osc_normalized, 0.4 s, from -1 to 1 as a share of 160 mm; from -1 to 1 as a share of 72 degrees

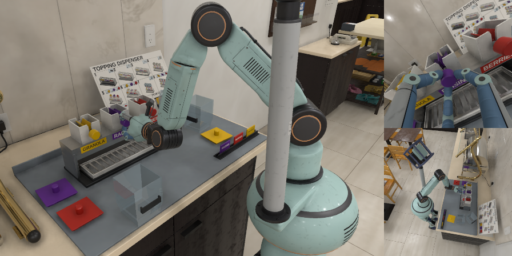R 510 249 175, 98 -9 -20, -22 -49 -84, 24, tips 0 -19 145, 18 11 146, -18 11 146. Base. Camera -339 790 698, 61 -63 -49, -72 -70 1

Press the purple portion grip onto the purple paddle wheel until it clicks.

[0.048, -0.001, 0.001, 0.000, 0.000, 0.000, 0.87, 0.000, 0.000, 0.000, 0.000, 0.000, 0.000, 0.000, 0.000, 0.000, 0.000, 0.000, 0.000]
